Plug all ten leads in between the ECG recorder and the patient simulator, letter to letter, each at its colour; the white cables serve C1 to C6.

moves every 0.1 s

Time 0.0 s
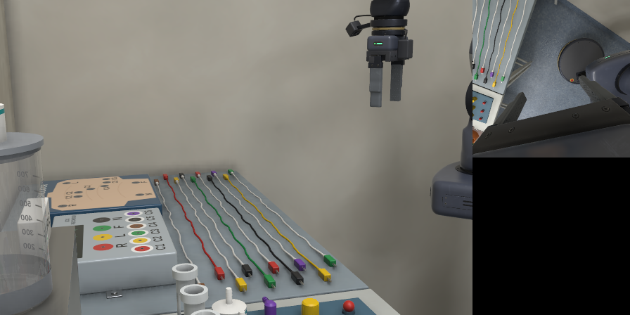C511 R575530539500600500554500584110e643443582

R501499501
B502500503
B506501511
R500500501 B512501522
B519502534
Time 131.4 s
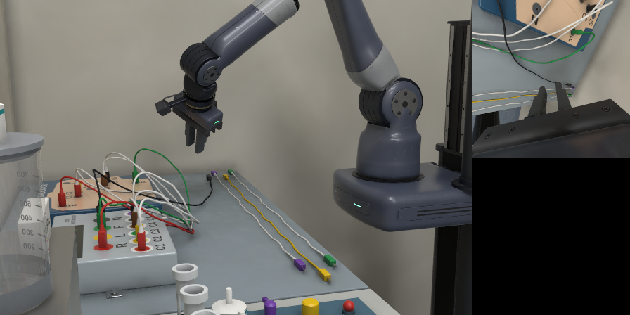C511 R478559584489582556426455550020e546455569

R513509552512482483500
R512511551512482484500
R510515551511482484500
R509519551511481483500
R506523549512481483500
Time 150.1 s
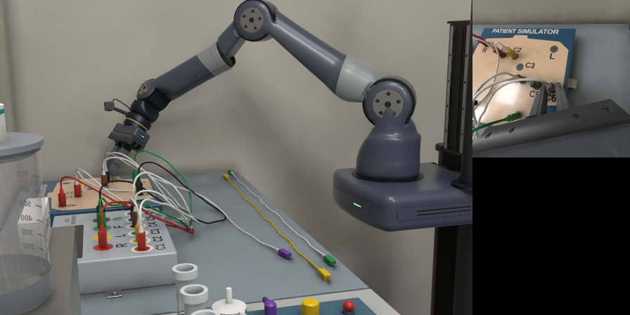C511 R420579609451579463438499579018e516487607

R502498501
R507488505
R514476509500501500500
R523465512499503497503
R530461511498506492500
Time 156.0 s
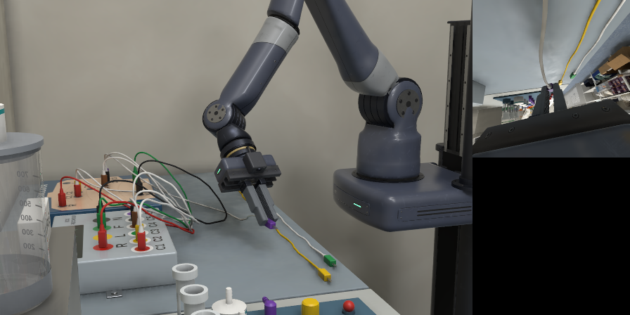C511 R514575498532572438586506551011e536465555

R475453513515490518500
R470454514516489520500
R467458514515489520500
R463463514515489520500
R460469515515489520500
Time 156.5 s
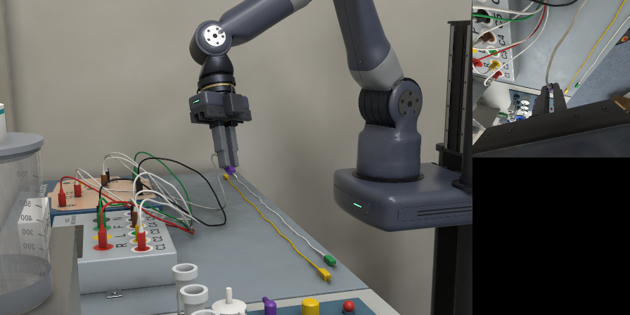C511 R495552506510594467568518571011e552454560

R458476514515489520500
R456480514516489520500
R455486514516489521500
R454491513516489521500
R454495513515489520500
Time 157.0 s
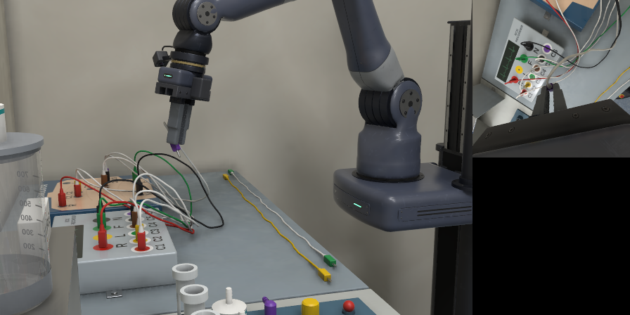C511 R470543513477597494545516588011e551455558

R453498513515489520500
R455506514516489521500
R460515513516489520500
R474529510514490518500
R488541507511491515500
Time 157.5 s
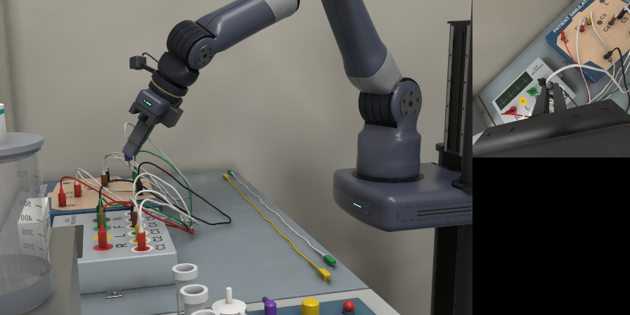C511 R450552518444582512523502597011e545460552

R500543504506494509500
R506539503502498503500
R506531503
R504523502
R503512501
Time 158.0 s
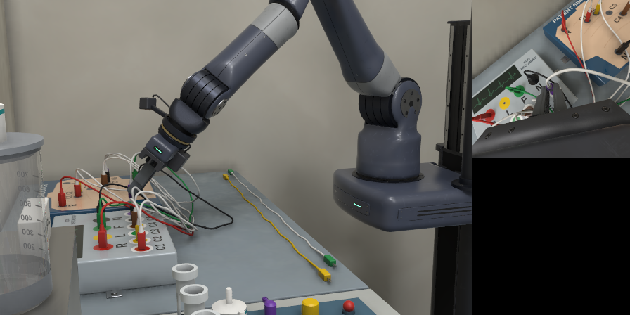C511 R451569519439579512520500598011e540466547

hold
hold
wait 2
R500503501
R500507501
R500509501
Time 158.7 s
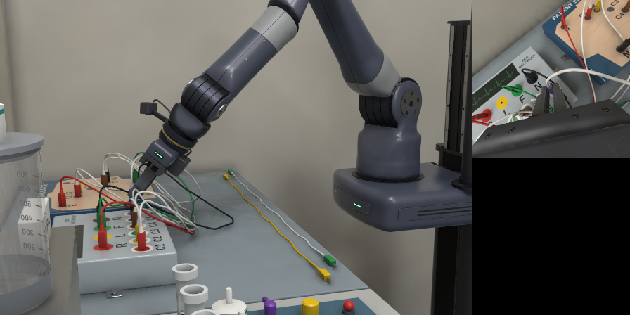C511 R452571519439579512520500598011e539467547

R501509501
R501511502
R501514501
R501514501
R501514501
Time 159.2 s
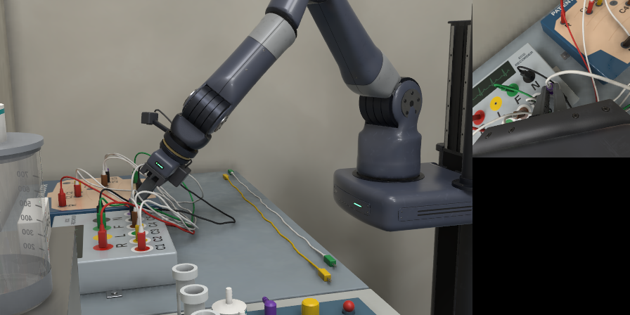C511 R451575519439578512520500598011e536469545

R501512501
R501510501
R501504501
R501498501
R501496501
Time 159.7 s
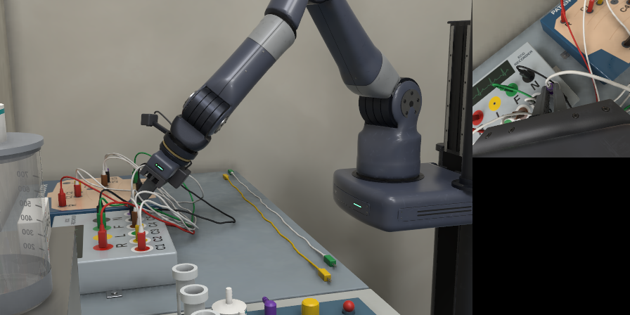C511 R451576519439578512520500598011e537469545

hold
hold
R501497501500500500510
R501499501500500500507
hold
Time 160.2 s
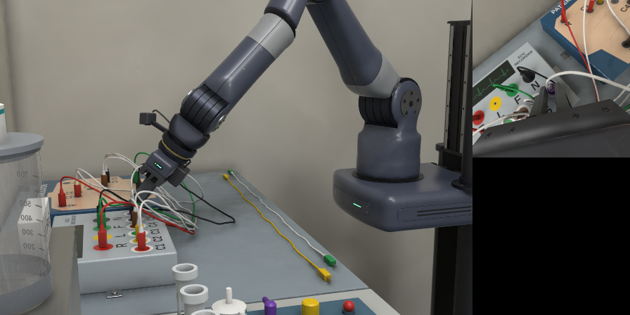C511 R451575519440579512520500598017e537469546

R502498501
R509488499
R518477497499501500500
R527468495495504495500
R533466493490508489503
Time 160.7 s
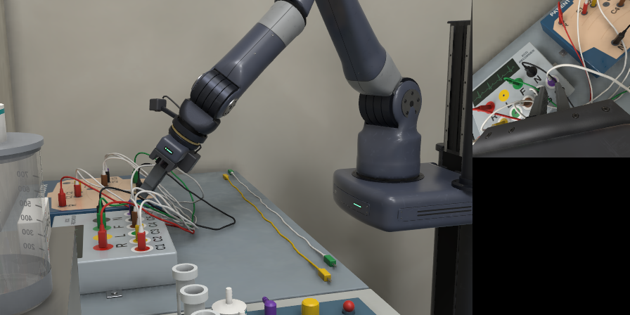C511 R458566518442581511523502597018e544463548

R538472490486511485500
R541480487483512483500
R544488484482513482500
R545495482482514481500
R545501481483513481500
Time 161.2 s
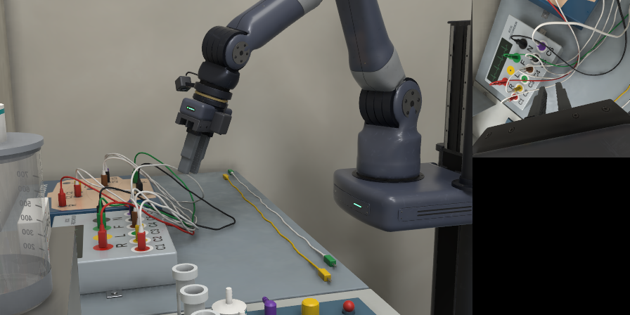C511 R480557510470595495548520586021e554454555

R545505480482513482500
R544509480482514482500
R544511480482514481500
R543512480482513481500
R542513480482513481500
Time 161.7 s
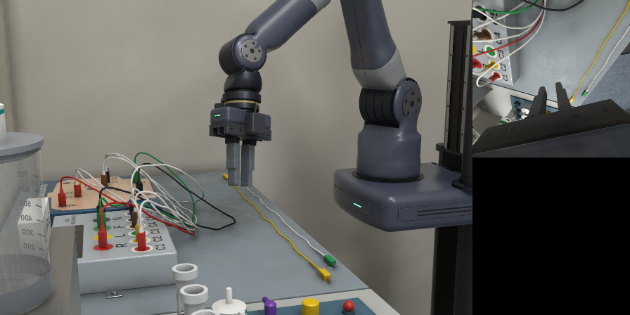C511 R504562499498594467574524563021e557452557

R542515479482514481500
R541517478482514482500
R539519478482513482500
R536521478482513482500
R530524479483513483500
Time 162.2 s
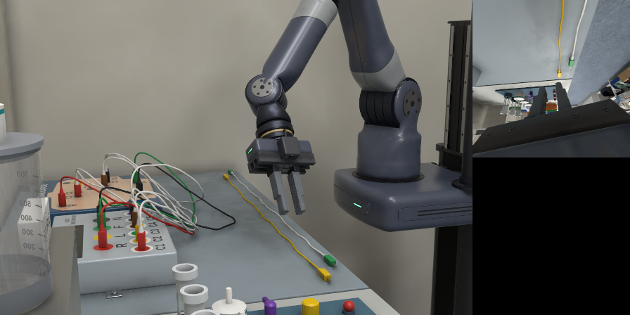C511 R526572486516576436593511536021e552456552

R524526480485512485500
R515526483490508490500
R507522488495504495500
R503512494
R501504499
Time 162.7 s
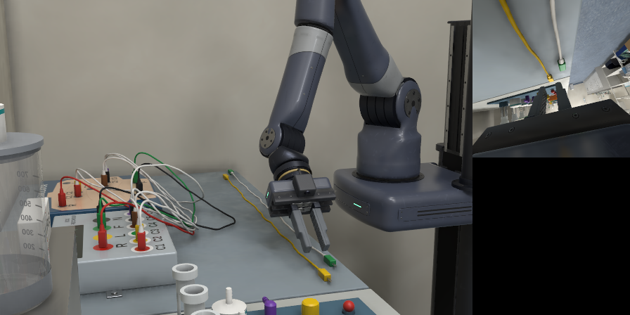C511 R533583478518562424597500523021e543467541

hold
hold
R502505494
R504510486
R505513484
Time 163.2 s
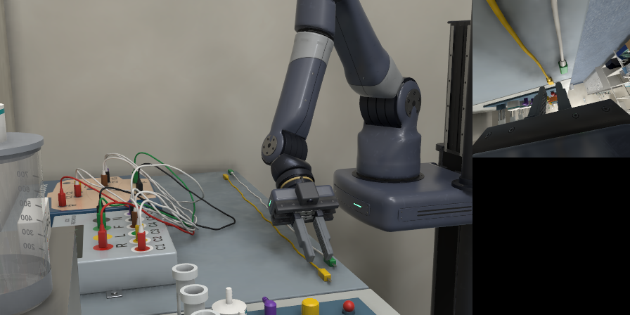C511 R534587474518562424597500523021e543469538

R504512486
R502509491
R501506495
R501503498
hold
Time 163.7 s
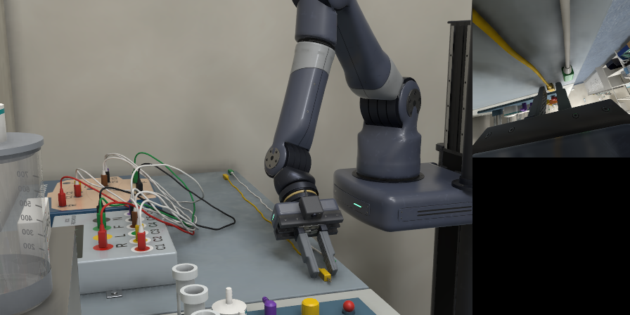C511 R535591470518562424597500523020e542473532

hold
R501500501500500500479
hold
hold
hold
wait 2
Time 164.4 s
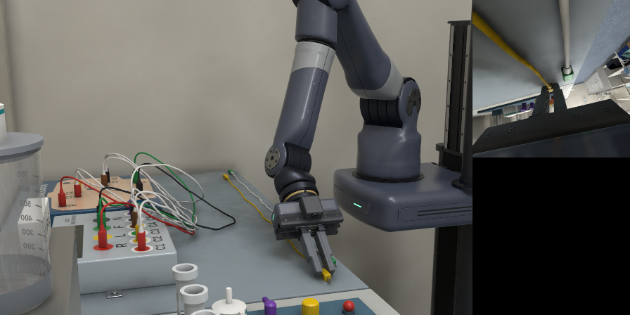C511 R535591470518562424597500523011e542473532

R495488504
R488476507501499501500
R483464509505496504500
R479457510509493508500
R475453511513491512500
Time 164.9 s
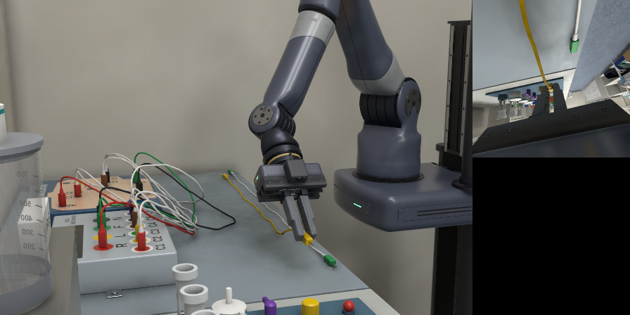C511 R527574473518571431595506531011e548463543

R471453512515490515500
R464455511517489516500
R457457512519488517500
R451464512519487518500
R446469511519487518500
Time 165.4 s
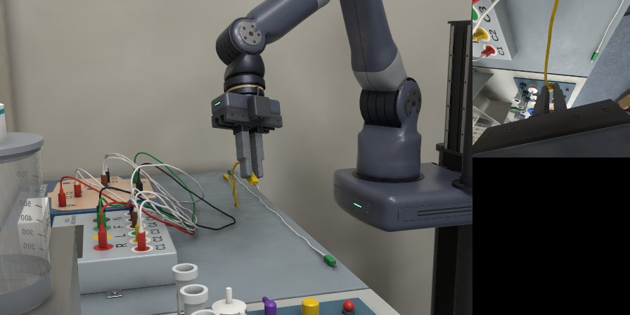C511 R503551479503592461581521555011e557454551

R444478509519487518500
R443485507519487518500
R441490506519487518500
R442495506519487518500
R442497505520487518500
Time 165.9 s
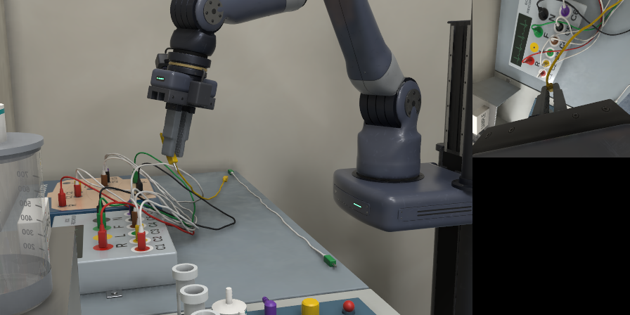C511 R471544482476597493558520579011e547463543

R444498505519487518500
R443502505519486518500
R445508505519486518500
R458524505518488516500
R474541504516489514500
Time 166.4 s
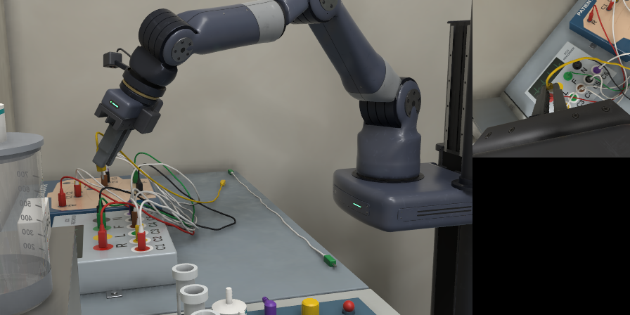C511 R444549485446583515534504594011e536479532

R491547503510492509500
R502544503504497504500
R506536503
R506527502
R504515502
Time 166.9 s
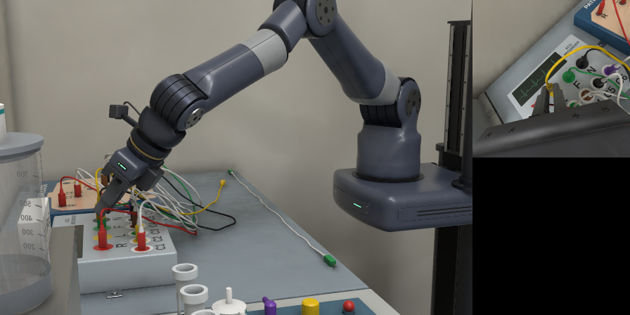C511 R444568485441578518529500596011e534485528

hold
R501500501
hold
hold
R501502501
R501506501500499500500
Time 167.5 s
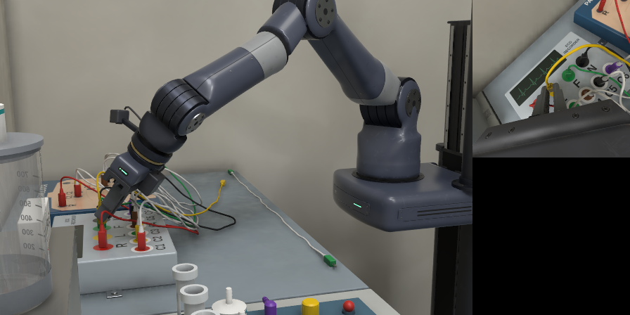C511 R444570485441578518529500596011e534486528

R501509501
R501509502
R501511501
R501515501
R502519501
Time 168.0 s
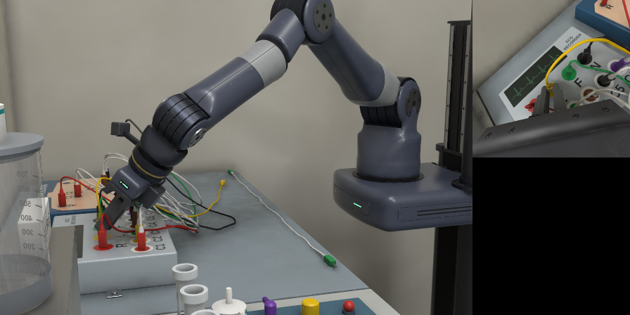C511 R444575485439578518528500596011e533488527

R502514501
R502512501
R502511501
R502505501
R502499501
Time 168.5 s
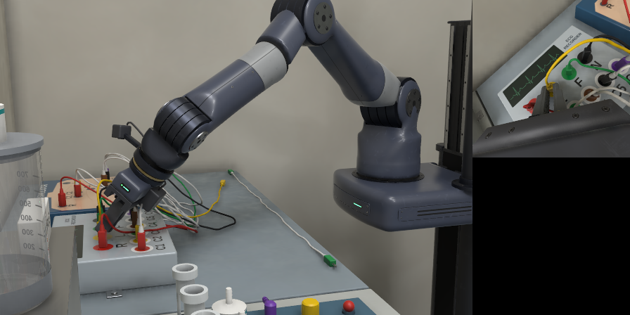C511 R444576485439577518528500596011e533489526

R502497501
R502496501
hold
hold
R502498501500500499510
R502499501500500499507
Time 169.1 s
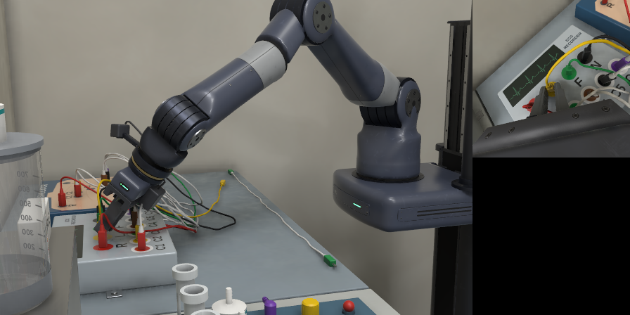C511 R444575485440578518528500596020e533489527

hold
R502498501
R509487498
R518474496500500499500
R528463498502497496500
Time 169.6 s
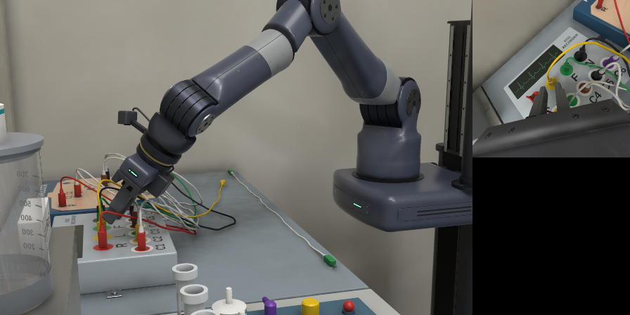C511 R449568484442579518527499596018e536484527

R534460505505492491500
R536464523509487486503
R534473543512484483500
R528486557512483481500
R523496563513483481500
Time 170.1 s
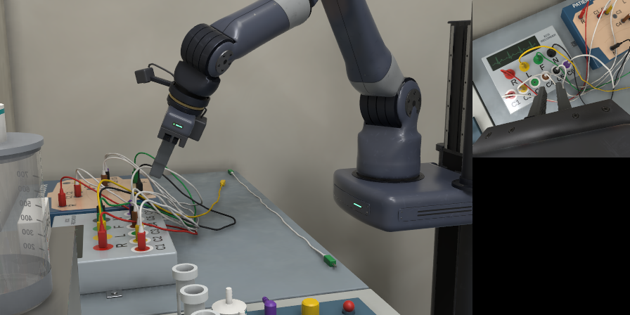C511 R466554503460590520497477597021e546465540

R520501567513482480500
R518504567513483480500
R516505568513483481500
R516505568513482481500
R516505567513482481500
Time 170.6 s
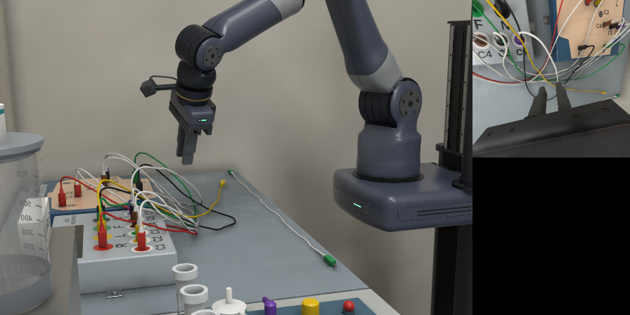C511 R476556539484593534455463581021e547458555

R517505568514483480500
R516505567514483480500
R516506568513482481500
R516508568513482481500
R516510567514482481500
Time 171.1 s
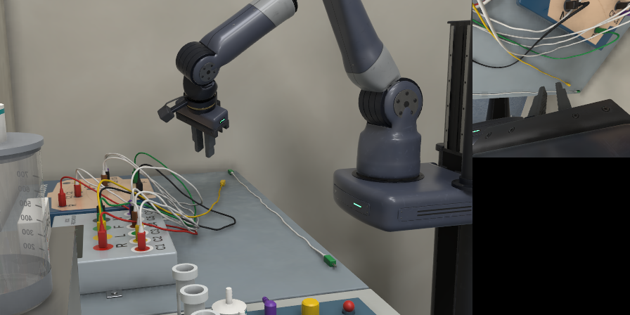C511 R484560575502584554420469551021e545456565

R514515566514483481500
R513520565514483481500
R512525561513483482500
R510529557512483482500
R507530547510486485500
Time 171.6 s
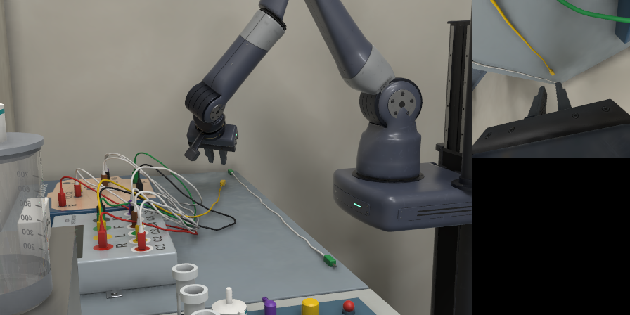C511 R490573608508567574402493518021e534462572

R505529537508489489500
R503526528505493494500
R503521521502497497500
R502512512501499499500
hold
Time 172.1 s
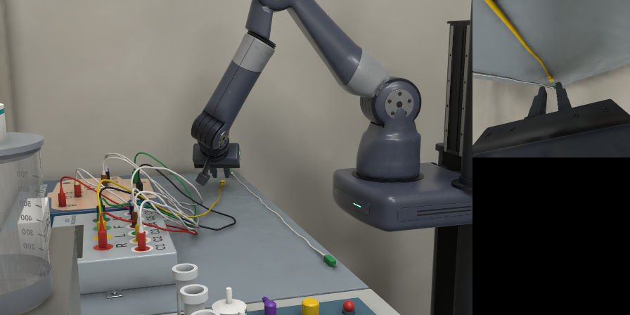C511 R491584619507562578400501509021e524471576

hold
hold
R501505508
R502510516
R502513518
R502512516
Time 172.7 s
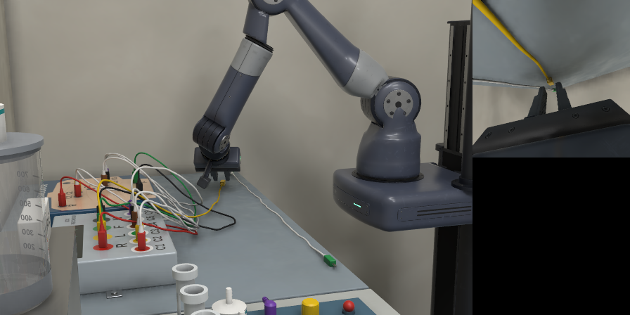C511 R492587624507562578400501509021e521473579

R502510511
R501507507
hold
R501501501
R501500500500500500479
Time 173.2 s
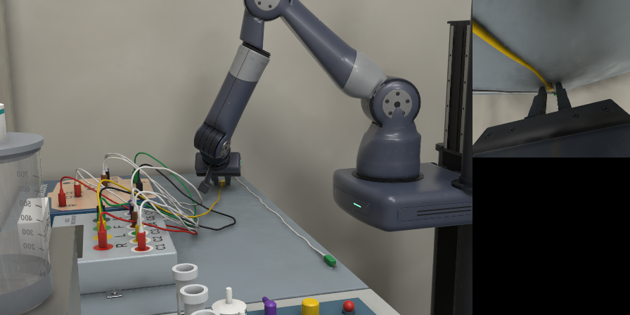C511 R492591628507562578400500509021e519476581

hold
hold
hold
hold
hold
R496490497
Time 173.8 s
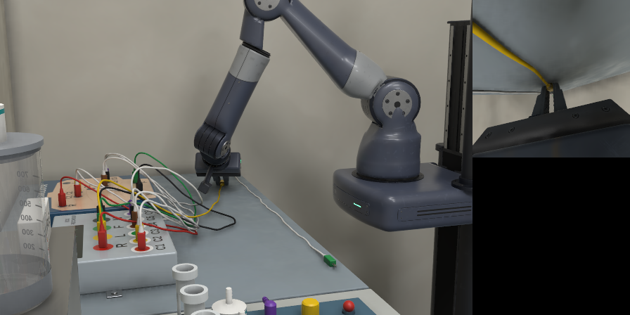C511 R492591628507562578400500509011e519476581

R490479493499501501500
R484469490496503504500
R479462488492506507500
R475456486487509511500
R470455485483511513500
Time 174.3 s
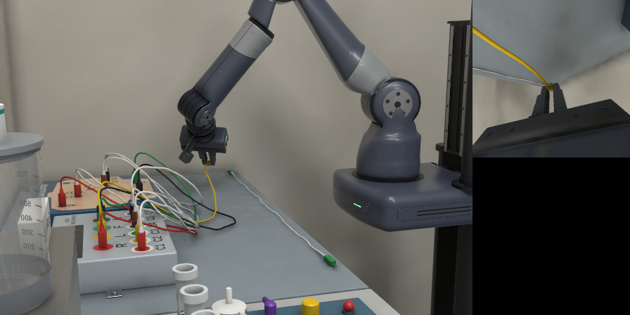C511 R482573622507571570402492518011e530465581

R464458484482513514500
R459462484482513515500
R454468485481513515500
R452473485481513515500
R450480486482513515500
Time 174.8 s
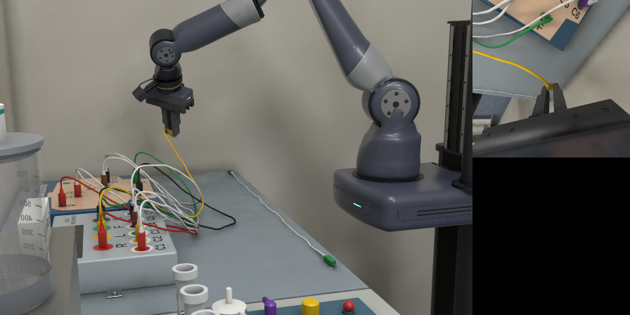C511 R459554613498592540415478547011e535461585

R448485486482512515500
R448490488482512515500
R448494489482513516500
R448496489481513516500
R449497489481513515500
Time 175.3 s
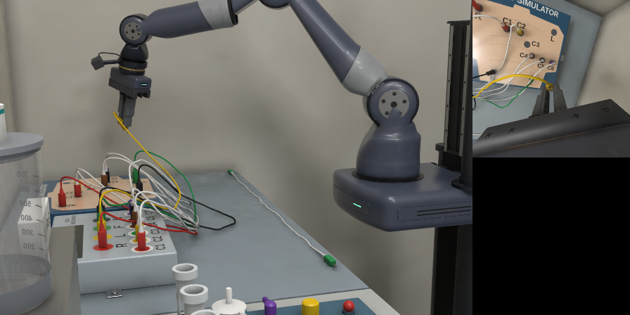C511 R430548606477597510436477573011e525470590

R448498489482513515500
R449500490482513515500
R450506490481513516500
R455516491482513515500
R468530495485512513500
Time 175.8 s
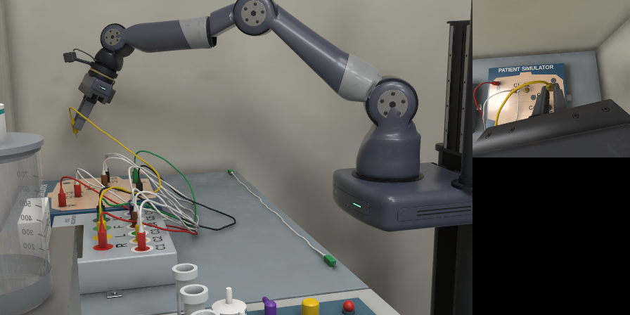C511 R402550600451586486460492591011e514485594

R482541498488509510500
R494543501493505506500
R500540501
R502530501
R502522500
